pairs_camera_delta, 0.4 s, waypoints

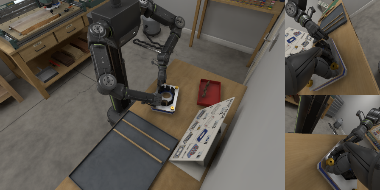R 80 61 1193, 5 63 77, 6 -77 63, 21, tips 12 21 104, 20 54 106, 6 55 106, -8 34 55, -18 33 50. L 132 -85 1309, 6 63 77, 15 -77 62, 20, tips 13 -23 105, 20 -55 106, 5 -57 106, -9 -34 55, -18 -33 50. Base. Camera 1873, -5 -63 -78

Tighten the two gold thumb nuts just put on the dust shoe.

R: position x=+1 y=+1 z=+0 rotation rx=+1.5 ry=+19.3 rz=+23.6 grip=-18 thumb thumb_x=+1 thumb_y=+18 thumb_z=-4 index index_x=-2 index_y=-7 index_z=-3 middle middle_x=-1 middle_y=-9 middle_z=-3 ring ring_x=+0 ring_y=+0 ring_z=-3 little little_x=+0 little_y=+0 little_z=-2 | L: position x=-1 y=+0 z=+1 rotation rx=+1.4 ry=+16.7 rz=+21.4 grip=-18 thumb thumb_x=+1 thumb_y=-14 thumb_z=-4 index index_x=-1 index_y=+7 index_z=-3 middle middle_x=+0 middle_y=+8 middle_z=-3 ring ring_x=+0 ring_y=+0 ring_z=-2 little little_x=+1 little_y=+0 little_z=-2 | base forward=+0 left=+0 turn_left=+0.0
